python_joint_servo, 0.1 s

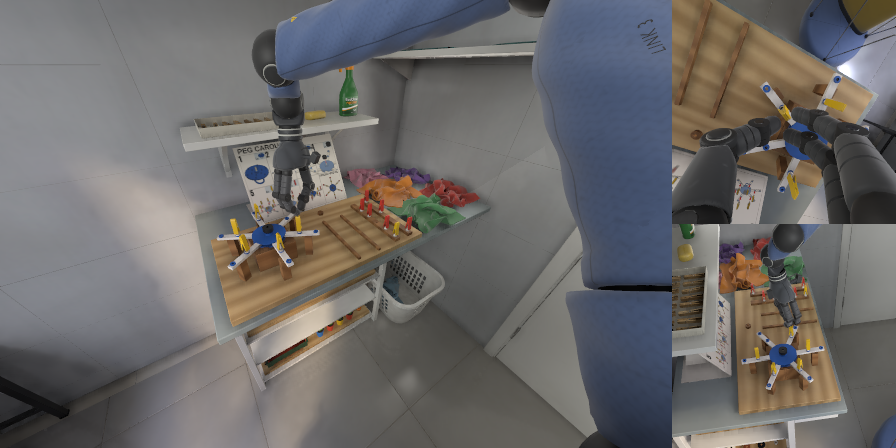R joints 131 16 -119 99 -69 44 35, 707 -2 188, -15 2 -99, -69 71 12, 7, tips 0 -15 175, 15 19 178, -15 10 175. Torso joints 483. Base. Head -10 35. Camera 143 -18 515, 80 -14 -58, -17 -99 0
arm.servo_j([2.286, 0.285, -2.073, 1.732, -1.205, 0.776, 0.608])
arm.gripper.move(0.007)
arm.move_thumb(0.000, -0.015, 0.175)
arm.move_index(0.015, 0.019, 0.178)
arm.move_middle(-0.015, 0.010, 0.175)
torso.move(0.483)
base.move(0.000, 0.000, 0.000)
head.move(-0.171, 0.610)

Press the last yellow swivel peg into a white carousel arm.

arm.servo_j([2.326, 0.332, -2.111, 1.758, -1.220, 0.779, 0.488])
arm.gripper.move(0.012)
arm.move_thumb(0.000, -0.018, 0.176)
arm.move_index(0.015, 0.017, 0.178)
arm.move_middle(-0.015, 0.015, 0.177)
base.move(0.000, 0.000, -0.001)
head.move(-0.169, 0.611)
